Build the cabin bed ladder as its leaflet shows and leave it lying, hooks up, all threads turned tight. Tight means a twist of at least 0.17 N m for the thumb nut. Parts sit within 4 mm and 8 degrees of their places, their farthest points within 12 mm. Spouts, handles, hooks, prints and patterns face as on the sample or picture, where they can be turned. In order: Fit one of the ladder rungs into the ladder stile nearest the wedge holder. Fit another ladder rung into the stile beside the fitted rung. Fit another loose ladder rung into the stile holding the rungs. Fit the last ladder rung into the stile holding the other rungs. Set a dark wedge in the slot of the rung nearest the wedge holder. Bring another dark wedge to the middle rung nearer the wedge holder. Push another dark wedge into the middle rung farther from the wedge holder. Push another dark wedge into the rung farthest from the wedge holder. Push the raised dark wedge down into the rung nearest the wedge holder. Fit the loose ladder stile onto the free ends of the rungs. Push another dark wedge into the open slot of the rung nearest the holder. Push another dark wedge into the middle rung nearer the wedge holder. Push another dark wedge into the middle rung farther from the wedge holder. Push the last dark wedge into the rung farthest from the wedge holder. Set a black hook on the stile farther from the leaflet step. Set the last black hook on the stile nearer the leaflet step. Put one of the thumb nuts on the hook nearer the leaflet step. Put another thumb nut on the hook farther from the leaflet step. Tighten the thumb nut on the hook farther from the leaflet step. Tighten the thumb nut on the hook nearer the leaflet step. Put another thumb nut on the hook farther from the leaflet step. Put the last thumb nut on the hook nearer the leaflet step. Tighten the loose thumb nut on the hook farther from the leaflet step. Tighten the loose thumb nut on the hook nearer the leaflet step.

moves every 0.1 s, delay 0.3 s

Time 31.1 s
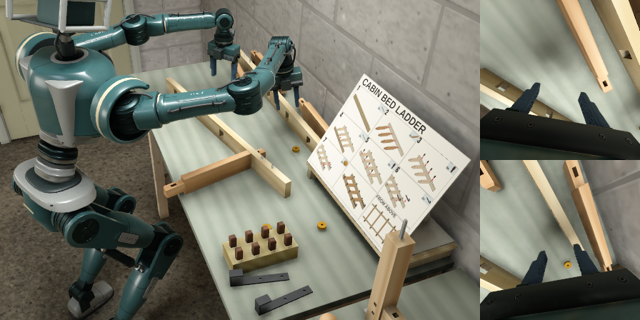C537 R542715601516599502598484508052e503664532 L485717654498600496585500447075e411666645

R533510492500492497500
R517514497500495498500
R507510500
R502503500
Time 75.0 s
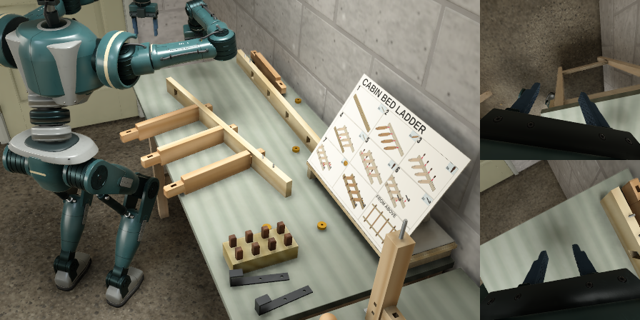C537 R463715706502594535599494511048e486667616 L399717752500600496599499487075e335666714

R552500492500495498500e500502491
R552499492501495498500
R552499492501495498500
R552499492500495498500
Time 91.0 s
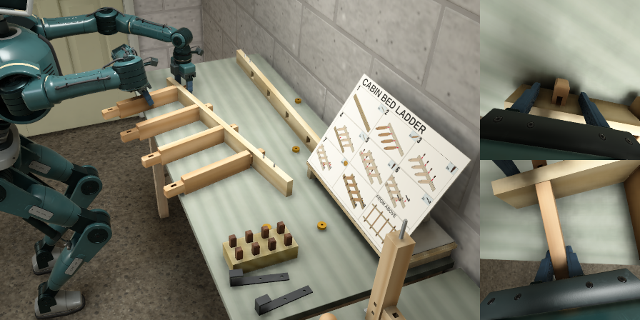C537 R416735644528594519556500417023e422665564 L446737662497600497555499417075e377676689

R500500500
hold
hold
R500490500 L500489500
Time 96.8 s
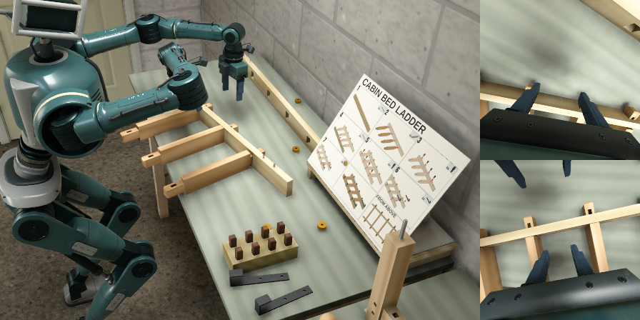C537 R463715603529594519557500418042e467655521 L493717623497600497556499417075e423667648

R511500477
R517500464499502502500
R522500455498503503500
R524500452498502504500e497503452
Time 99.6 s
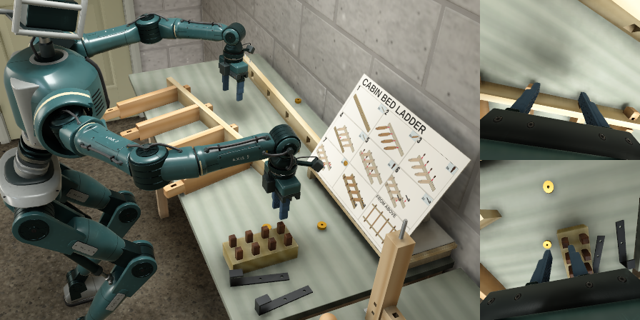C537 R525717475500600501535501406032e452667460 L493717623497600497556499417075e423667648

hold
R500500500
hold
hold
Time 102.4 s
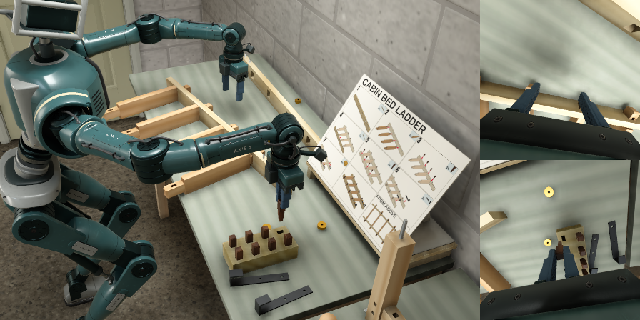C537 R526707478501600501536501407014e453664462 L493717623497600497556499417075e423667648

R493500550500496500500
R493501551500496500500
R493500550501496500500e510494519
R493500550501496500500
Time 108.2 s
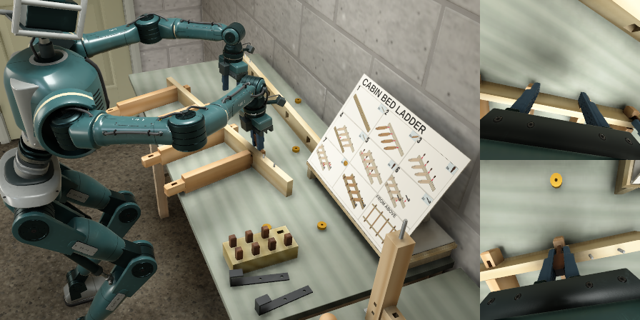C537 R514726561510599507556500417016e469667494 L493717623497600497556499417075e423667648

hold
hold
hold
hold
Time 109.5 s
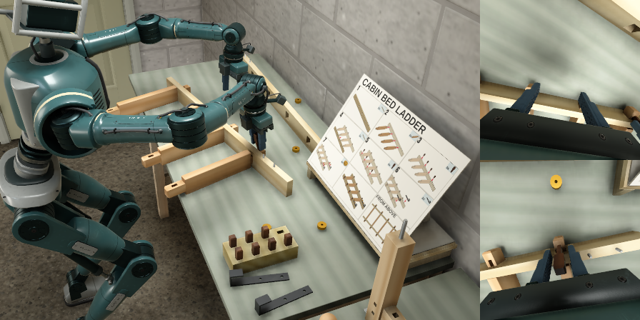C537 R514724561510599507556500417032e469665494 L493717623497600497556499417075e423667648

R499500499497500504500
R499500499497500504500
R499500499497500504500
hold
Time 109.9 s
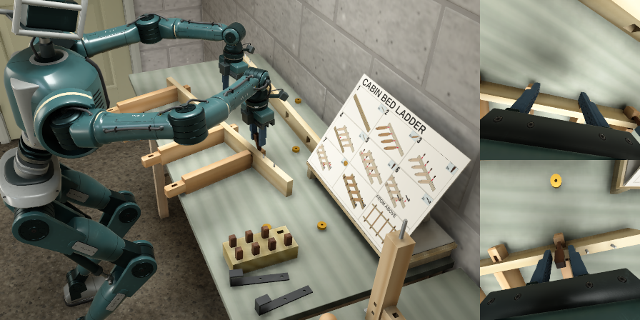C537 R514721561504600504555501417032e469664497 L493717623497600497556499417075e423667648

hold
hold
R499501500500500500468
hold
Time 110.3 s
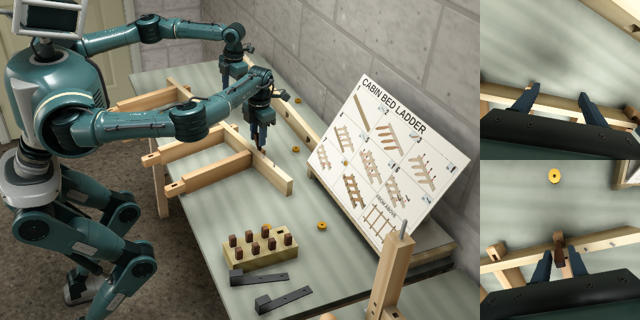C537 R513721561500600501555500417032e469664500 L493717623497600497556499417075e423667648

R500500500
hold
hold
hold
hold
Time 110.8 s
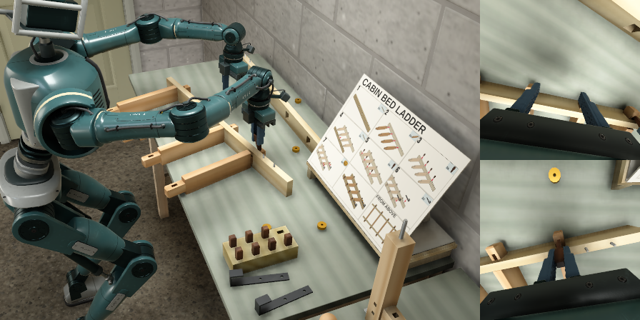C537 R513721561500600501555500417015e469664500 L493717623497600497556499417075e423667648

hold
R500506500
R500512500
R500517500
R500523499
R500528499
R499532499
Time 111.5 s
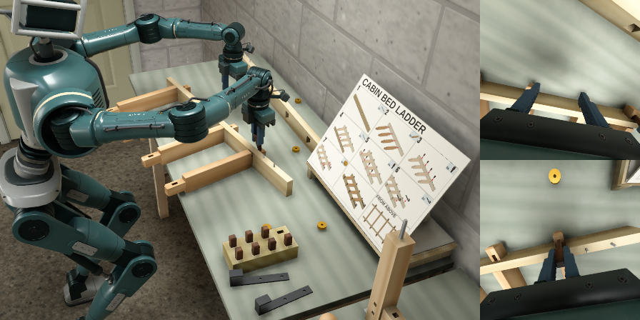C537 R513722561501600501555500417015e469665499 L492716623497600497556499417075e423667648

R500526499
hold
hold
hold
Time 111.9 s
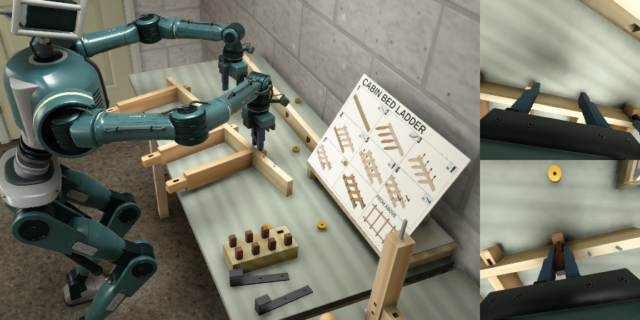C537 R514726561502600502555500417015e470667499 L492717623497600497556499417075e423667648

hold
R499508498
R499497498
R500487499e499489503
R500481500499500500517e499488503
R500483500500500499500e499492500
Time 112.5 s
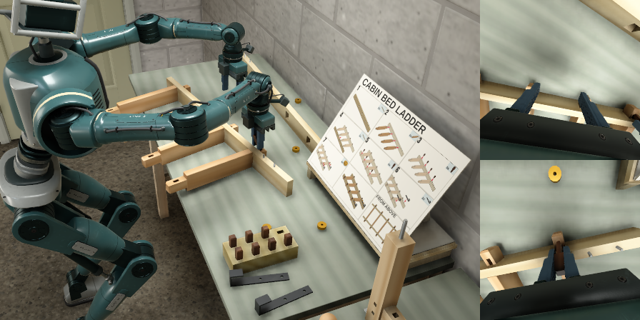C537 R513726561502600502555500417015e470667499 L492717623497600497556499417075e423667648

hold
hold
hold
R500500500
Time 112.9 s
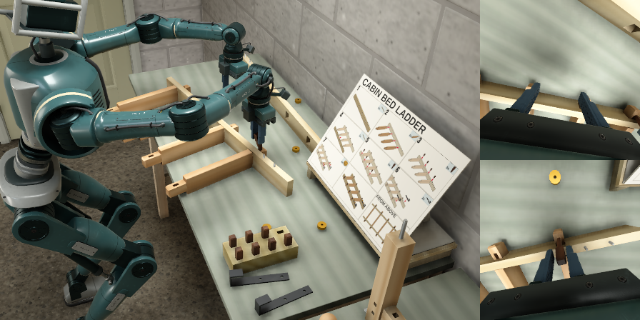C537 R513720561501600500555500417029e469663500 L493716623497600497556499417075e423667648

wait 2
R496495493
R491489484500501500500
R485490471500502500500
R480496461500502500500
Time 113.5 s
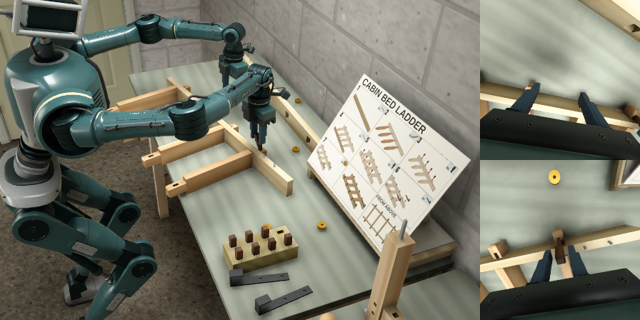C537 R513720561500600500555500417032e469663500 L493717623497600497556499417075e423667648

R478499456500502501500
R477500456500502501500
R476500455500502500500e477502456
R477500455500503500500
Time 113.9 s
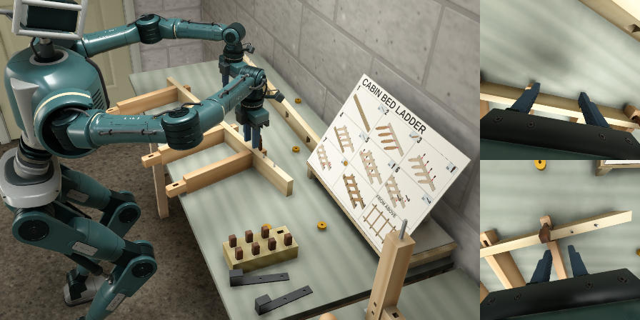C537 R507716549501600500554500416032e466662486 L493717623497600497556499417075e423667648

R478500455500503501500
R480500454499502501500
R483500453499502501500
R488500452500503500500
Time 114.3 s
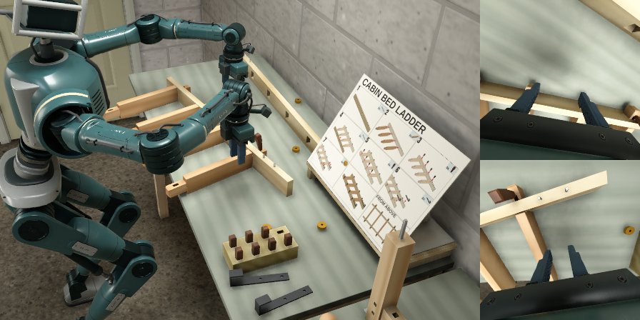C537 R497716529501600501550500414032e455664465 L493717623497600497556499417075e423667648

R495500451500503500500
R501500451499503501500
R509499452499504501500
R516500453500504500500
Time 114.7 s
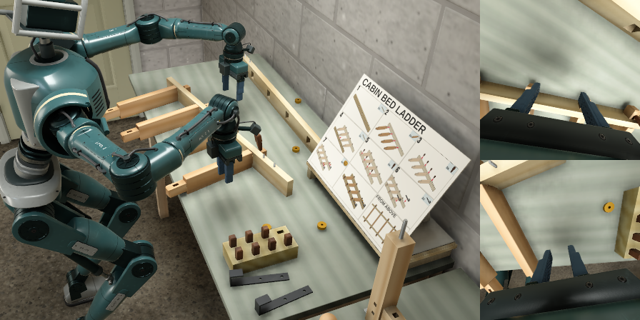C537 R489716508501600501547500412032e441669450 L493717623497600497556499417075e423667648

R525500457500503500500
R532499462499503500500
R536499465499503500500e513493509
R537500467499503500500e517490512
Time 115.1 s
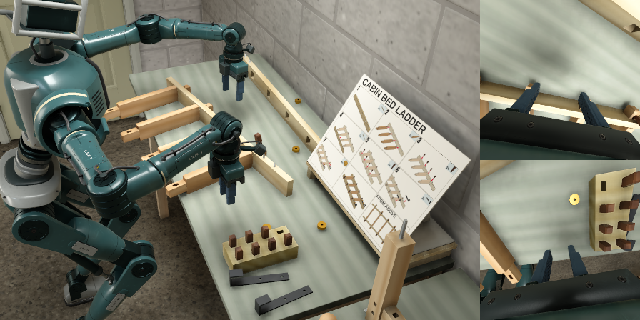C537 R493716486500600501542501409032e432673443 L493717623497600497556499417075e423667648

R537500468499503499500
R535502470500503499500
R527505477
R517508487499501499500
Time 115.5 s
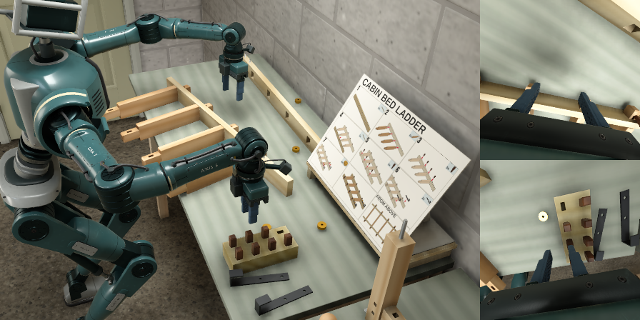C537 R507716470499600501538501407032e437670447 L493717623497600497556499417075e423667648

R508506495
R503502499
hold
hold
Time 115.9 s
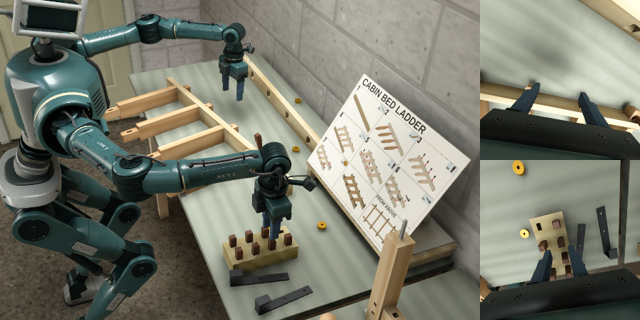C537 R519718460500600501535501406032e444669452 L493717623497600497556499417075e423667648

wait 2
R500508501
R500517501
R500519501
R500516501
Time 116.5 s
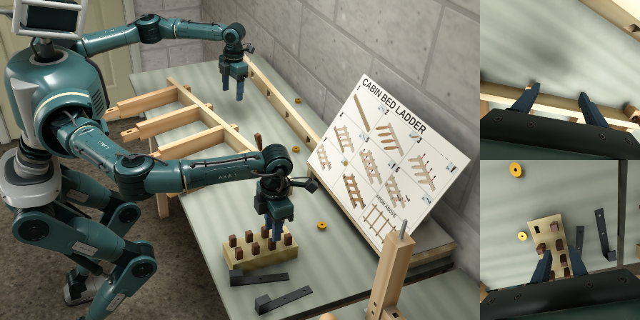C537 R520718459500600500535500406032e445669453 L493717623497600497556499417075e423667648

R500509500
hold
hold
R499500500500500500468
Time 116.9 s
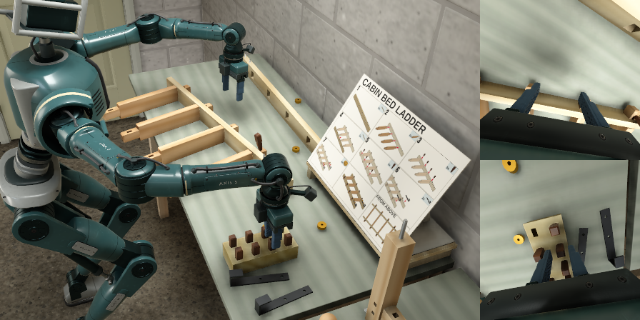C537 R520726460500600500535500406032e445671452 L493717623497600497556499417075e423667648

hold
hold
hold
hold
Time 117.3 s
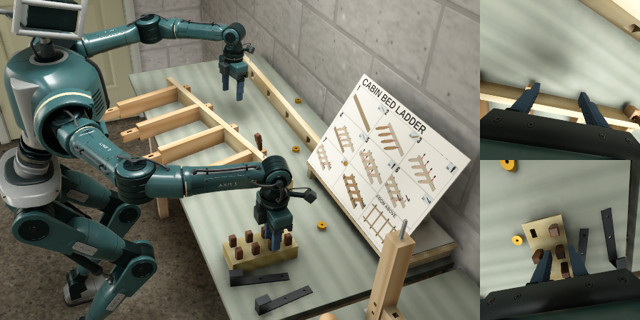C537 R520726460500600500535500406028e445671452 L493717623497600497556499417075e423667648

hold
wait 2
R500488500 L496499509
R500474500 L492498521
R500461503 L488497533
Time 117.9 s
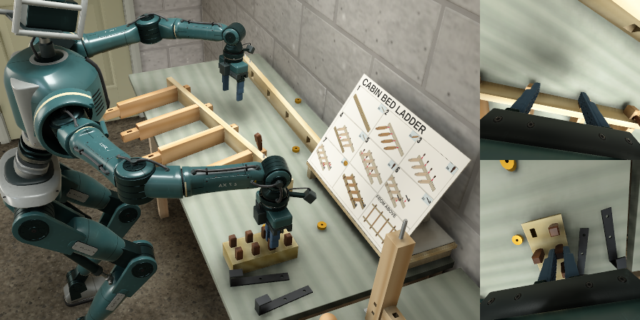C537 R519726460500600500535500406014e445671452 L493717623497600497556499417075e423667648

R499456508500499500500e502486504 L485497540
R495461522e503485504 L483496544
R492472538500498500500 L483496545
R491484546500498500500 L483498544e481497525
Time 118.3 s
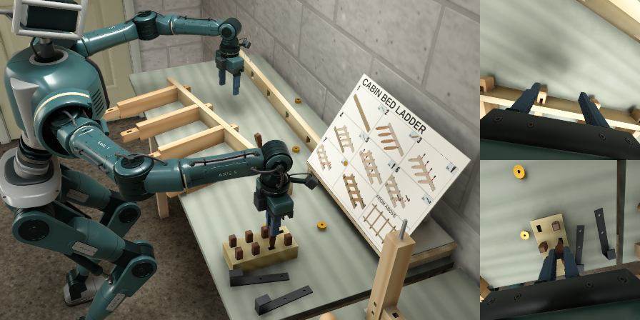C537 R519714460501600501535500406014e445669453 L489716634497600497556499417075e419667655

R490493549500498501500 L484500541
R490498551500497501500 L488504530
R490500552501497500500 L493508518
R490501551501498500500 L498506508
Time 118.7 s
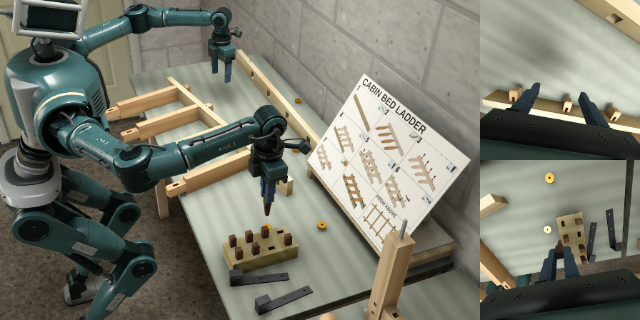C537 R516703477501600500538500407014e446664454 L481714654497600497556499417075e410666668

R489501551500498500500e511493514
R489500551500497500500e513492517 L500500500
R489500551501497500500e514493519
R490500551501497501500e515493522
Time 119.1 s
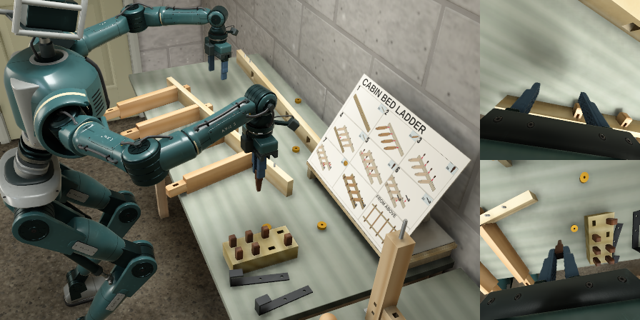C537 R511703500501600500541500409014e449663458 L479717661497600497556499417075e406667673

R490500551e516492526
R489500551500498500500
R490500551500497499500
R490500551501497500500
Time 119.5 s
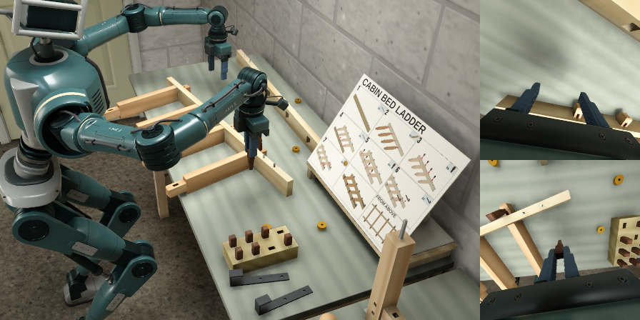C537 R506702526500600500545500411014e457659470 L479717660497600497556499417075e406667673

R489500551501497500500
R489500551500498500500e511492537
R490500551500498500500e510492540
R490500551501497500500e508495540
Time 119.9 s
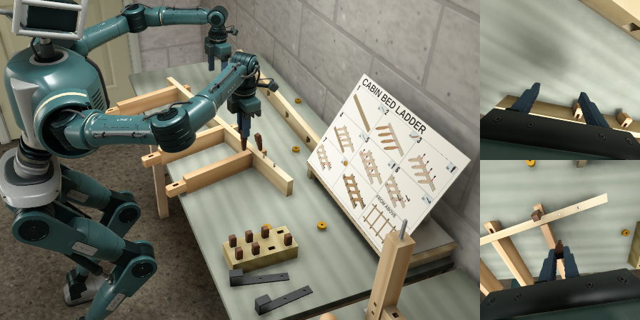C537 R502702546500600500549500413014e462657480 L479717660497600497556499417075e406667673

R490501551501497500500e506497542 L500500500
R490500551500498500500e503497544
R489501550500498500500
R490507547500497499500
